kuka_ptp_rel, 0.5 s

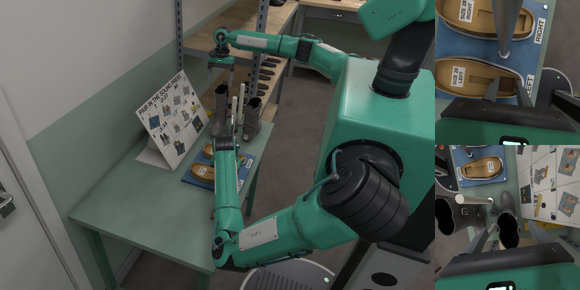R joints 71 62 -68 69 -89 93 -88, 627 -540 250, -6 19 -98, 100 7 -4, 91. L joints 32 -1 -64 88 -145 87 158, 444 -173 45, 0 -30 -95, -100 -1 0, 37. Torso joints 703. Base. Camera 198 667 906, 26 -73 -63, -93 -36 4

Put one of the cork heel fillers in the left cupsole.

R: PTP_REL {A1 -0.42, A2 0.32, A3 -0.16, A4 0.91, A5 -0.62, A6 -0.71, A7 0.66}
L: PTP_REL {A1 -0.02, A2 0.03, A3 -0.02, A4 0.09, A5 -0.03, A6 0.02, A7 0.04}
